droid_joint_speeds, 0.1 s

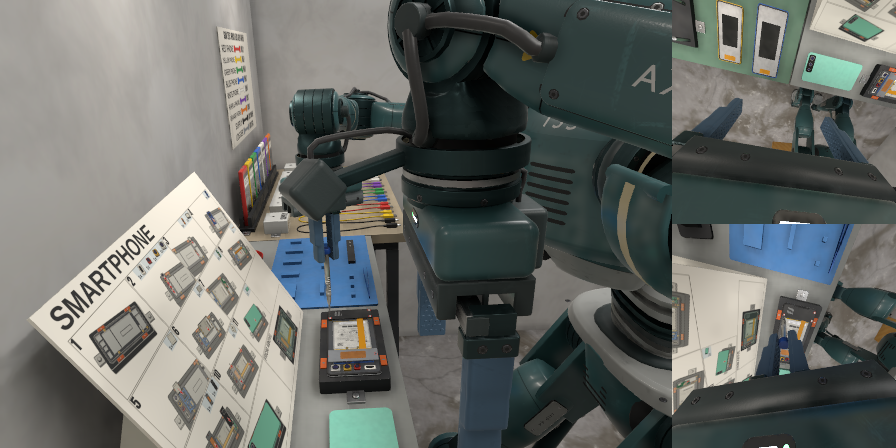R joints 91 31 -81 112 -86 98 -35, 390 -79 964, 0 1 -100, -90 -44 0, 13. L joints 140 79 -113 129 114 -105 51, 300 315 1051, 0 0 -100, 0 -100 0, 110. Torso joints 344. Base. Camera 368 562 1248, 1 -94 -35, -100 1 -5

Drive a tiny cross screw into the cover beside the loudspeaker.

[0.00, 0.03, 0.00, 0.00, 0.03, -0.03, 2.02, 1.00, 0.00, -0.02, 0.00, -0.01, 0.01, 0.00, 0.00, 0.00, -0.003, 0.000, 0.000, 0.00]
